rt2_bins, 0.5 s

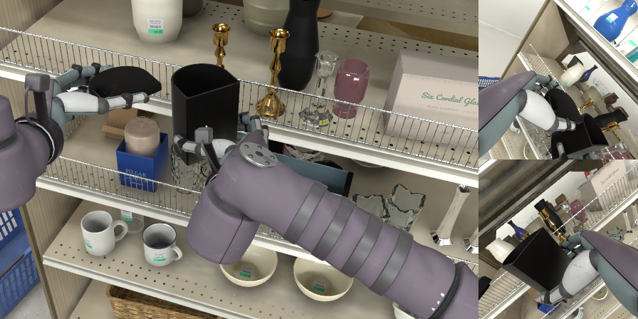R 544 -28 1135, 61 73 -31, 76 -65 0, 86, tips 15 -7 140, 21 94 141, 3 94 141, -13 95 136, -27 92 121. L 490 83 1214, 80 -55 -22, -55 -83 9, 84, tips 20 -9 144, 28 -98 143, 4 -118 140, -13 -118 135, -29 -115 116. Camera -98 -236 1677, 73 18 -66, 28 -96 6

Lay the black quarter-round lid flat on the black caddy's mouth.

0 128 128 128 128 128 128 95 128 128 128 128 128 128 128 128 128 128 128 128 128 128 128 127 108 136 131 128 111 102 128 128 128 128 128 128 128 128 128 128 128 128 128 128 128
